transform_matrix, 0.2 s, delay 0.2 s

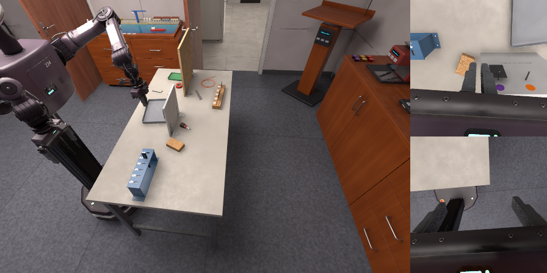R 326 -300 389, 0 0 -100, 0 -100 0, 110. L 499 133 292, 8 -1 -100, 9 100 0, 8. Base. Camera 988 -718 1006, -11 66 -75, 99 13 -4
right matrix: 1.000 0.000 -0.002 0.326 0.000 -1.000 0.002 -0.300 -0.002 -0.002 -1.000 0.389; gripper: 0.110
left matrix: -0.993 0.094 0.076 0.499 0.093 0.996 -0.007 0.133 -0.076 0.000 -0.997 0.292; gripper: 0.008
base: 0.000 0.000 0.000

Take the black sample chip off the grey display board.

right matrix: 1.000 0.000 -0.002 0.326 0.000 -1.000 0.003 -0.301 -0.002 -0.003 -1.000 0.389
left matrix: -0.863 -0.497 0.092 0.524 -0.500 0.866 -0.010 0.151 -0.075 -0.055 -0.996 0.292; gripper: 0.009
